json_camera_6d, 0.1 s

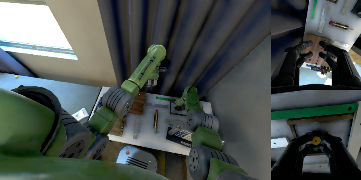R 369 154 943, 0 54 84, 97 21 -13, 0, tips 20 -2 145, 18 4 145, -18 3 144, -18 -3 144. L 104 -49 754, 0 54 84, 5 84 -54, 16, tips 19 16 147, 18 -16 147, -18 -16 147, -18 16 147. Base. Camera 890, 0 -54 -84
{"right": {"position": [0.369, 0.154, 0.943], "rotation": [0.245, -0.816, 0.524, 0.970, 0.205, -0.133], "gripper": 0.000, "thumb": [0.020, -0.002, 0.145], "index": [0.018, 0.004, 0.145], "middle": [-0.018, 0.003, 0.144], "ring": [-0.018, -0.003, 0.144]}, "left": {"position": [0.104, -0.049, 0.754], "rotation": [0.999, -0.046, 0.030, 0.055, 0.839, -0.541], "gripper": 0.016, "thumb": [0.019, 0.016, 0.147], "index": [0.018, -0.016, 0.147], "middle": [-0.018, -0.016, 0.147], "ring": [-0.018, 0.016, 0.147]}, "base": [0.000, 0.000, 0.000]}

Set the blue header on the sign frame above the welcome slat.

{"right": {"position": [0.369, 0.141, 0.922], "rotation": [0.245, -0.816, 0.524, 0.970, 0.205, -0.133], "gripper": 0.000, "thumb": [0.019, 0.030, 0.121], "index": [0.018, -0.041, 0.106], "middle": [-0.018, -0.038, 0.108], "ring": [-0.018, 0.038, 0.109]}, "left": {"position": [0.067, -0.038, 0.763], "rotation": [0.984, -0.146, 0.098, 0.176, 0.827, -0.534], "gripper": 0.023, "thumb": [0.019, 0.019, 0.147], "index": [0.018, -0.020, 0.147], "middle": [-0.018, -0.019, 0.147], "ring": [-0.018, 0.019, 0.147]}, "base": [0.000, 0.000, 0.000]}
